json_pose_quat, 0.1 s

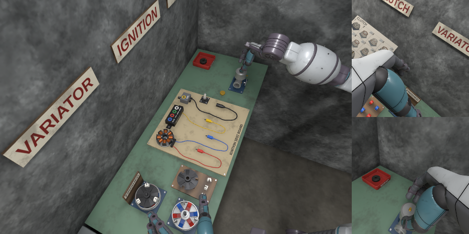R 425 -761 164, 34 -1 -94, -4 -100 0, 43, tips 21 25 153, 34 89 155, 9 89 154. L 597 6 315, 47 -75 -47, -86 -52 -3, 119, tips 21 13 152, 30 -130 154, 6 -130 154. Base. Camera 537 133 921, 17 -56 -81, -98 -20 -7
{"right": {"position": [0.425, -0.761, 0.164], "rotation": [0.004, 0.985, -0.021, 0.171], "gripper": 0.043, "thumb": [0.021, 0.025, 0.153], "index": [0.034, 0.089, 0.155], "middle": [0.009, 0.089, 0.154]}, "left": {"position": [0.597, 0.006, 0.315], "rotation": [0.244, 0.742, -0.427, 0.456], "gripper": 0.119, "thumb": [0.021, 0.013, 0.152], "index": [0.030, -0.130, 0.154], "middle": [0.006, -0.130, 0.154]}, "base": [0.000, 0.000, 0.000]}

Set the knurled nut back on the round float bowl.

{"right": {"position": [0.448, -0.744, 0.166], "rotation": [-0.018, 0.983, 0.134, 0.124], "gripper": 0.040, "thumb": [0.021, 0.026, 0.153], "index": [0.034, 0.089, 0.154], "middle": [0.008, 0.089, 0.154]}, "left": {"position": [0.597, 0.005, 0.315]}}
